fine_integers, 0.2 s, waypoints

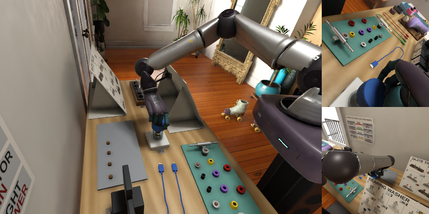R 450 -175 102, -1 0 -100, -48 88 1, 36, tips 16 12 112, 15 81 113, 7 45 62, -10 43 56, -22 42 51. Base. Camera 497 379 562, -7 -83 -56, -100 3 8
45014,-17467,10188,7746,-30391,-64,3621,1553,1188,11203,1512,8091,11287,663,4527,6241,-999,4307,5563,-2193,4213,5071,0,0,0

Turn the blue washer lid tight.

45037,-17448,10256,11643,-29111,-70,4151,1553,688,12103,1612,8391,12187,663,4427,6541,-999,4207,5763,-2193,4113,5171,-49,15,3
